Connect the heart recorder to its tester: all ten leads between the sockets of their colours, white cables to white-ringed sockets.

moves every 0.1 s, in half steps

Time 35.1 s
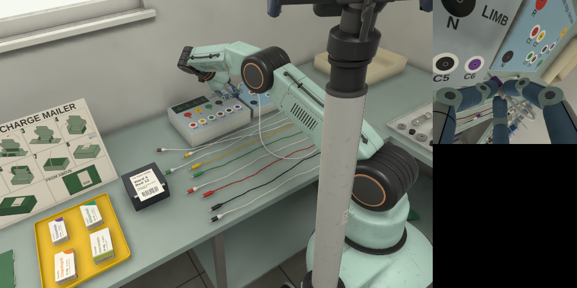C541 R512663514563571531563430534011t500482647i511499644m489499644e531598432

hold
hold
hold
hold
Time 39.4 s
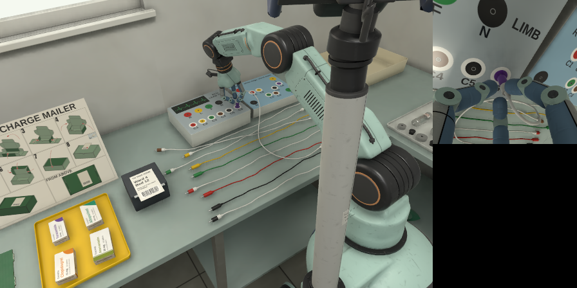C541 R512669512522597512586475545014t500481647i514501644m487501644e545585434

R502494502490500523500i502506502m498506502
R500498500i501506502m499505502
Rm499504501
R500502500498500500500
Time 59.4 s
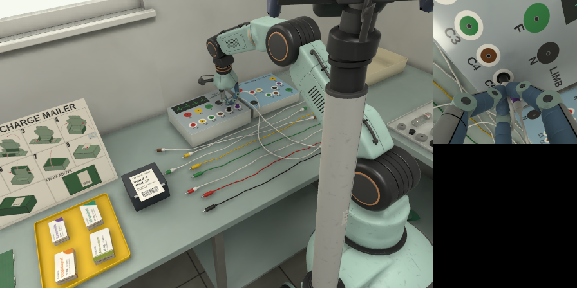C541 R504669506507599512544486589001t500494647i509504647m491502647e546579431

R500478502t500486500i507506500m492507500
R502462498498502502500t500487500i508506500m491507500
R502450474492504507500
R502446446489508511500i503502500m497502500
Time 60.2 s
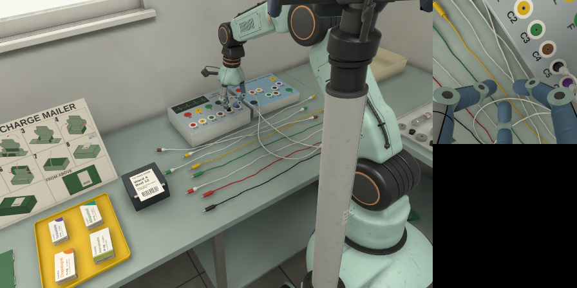C541 R505655479489599494556511582023t500480647i517510647m483509646e555561417

R506512373474518522500
R506520373474518522500
R504528375474518524500
R504532375474520524500
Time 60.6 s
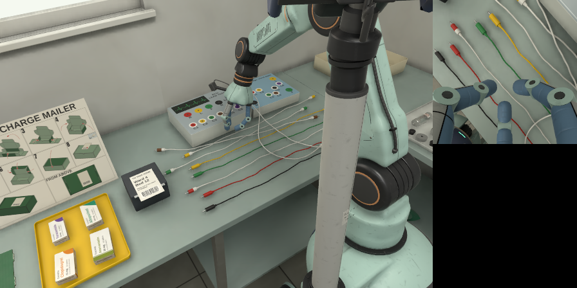C541 R506660451471593479563535570023t500480647i517510647m483509646e563552406

R507536379474520522500
R507540379474518522500
R505546387476516522500
R504552395478516522500
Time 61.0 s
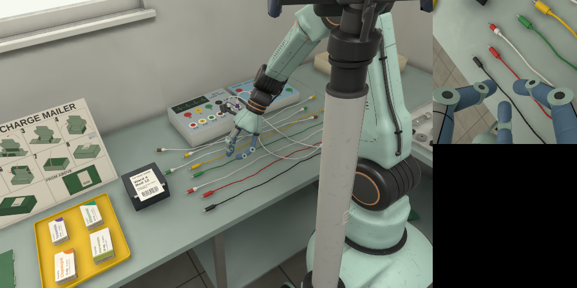C541 R507669426453582468564556553023t500480647i517510647m483509646e566548401

R503562408477514520500
R504566421481512516500
R503562440485510513500
R503552456489508511500
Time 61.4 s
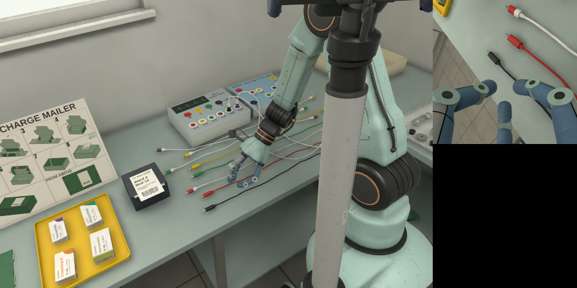C541 R508682410442572463561569539023t500480647i517510647m483509646e561553408

R502532476
hold
hold
hold
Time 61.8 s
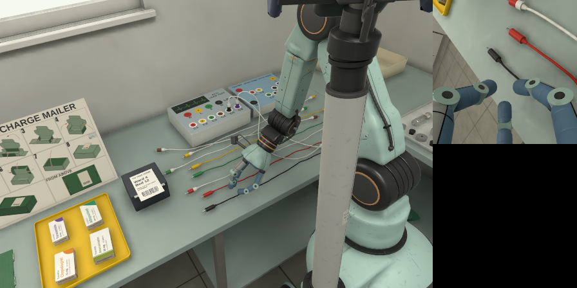C541 R508684408440571463560571538023t500480647i517510647m483509646e559556412

R473510488500502500500i499499500m501500500
R448520476500504500500t500505498i493496497m506497497
R435522469500506500500t500501500i499499500m501500500
R440522471500506500500t500506498i492496497m507496497
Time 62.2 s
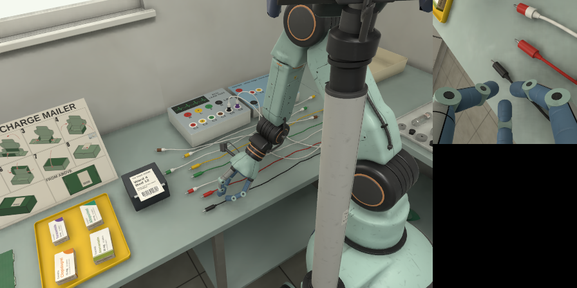C541 R497688403439571464561570536017t500483646i514508646m486508645e552559411

R446522474500504500500t500498501i502501501m498501501
R452524478500504500500t500504499i494497498m505497498
R471524486t500498502i504502502m497502502
R488522495t500499501
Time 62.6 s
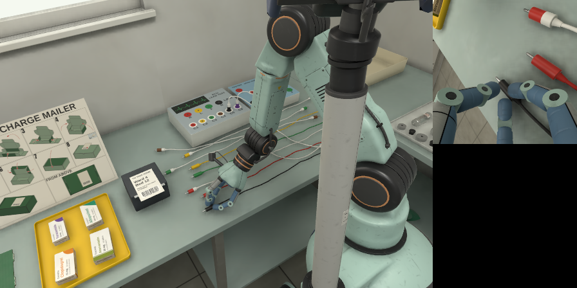C541 R489693399439571466562570534012t500485646i511507645m488507645e544563411

R498518498
R500516500
R500512500
Rm498504502
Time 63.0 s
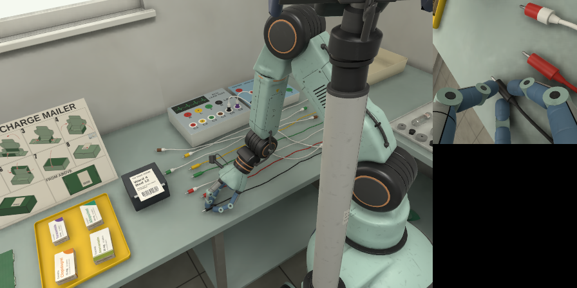C541 R489695399438571466562570534015t500483647i514504645m486504645e542565413

Ri502506502m498506502
Ri502507502m498507503
Ri488497498m512497498
Ri482495491m518495492
Rm516495492
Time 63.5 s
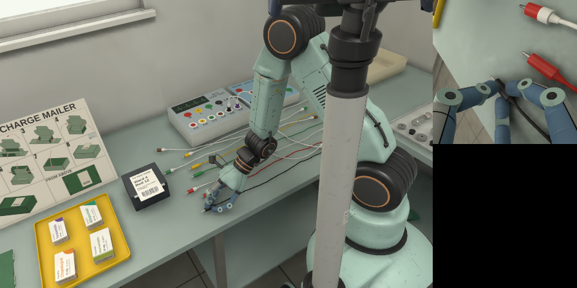C541 R489696399439571466562570534011t500483647i512501645m489502645e541566413

R498504498i485499492m514499493
Rm514501493
Ri486501494
hold
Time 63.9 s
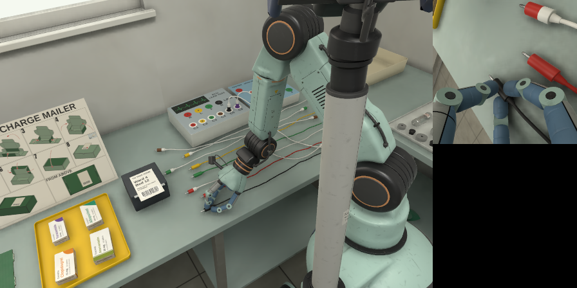C541 R489696399438571466562570534011t500483647i511500644m489501644e541566413

hold
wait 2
R502496502
R502488502
R502482502
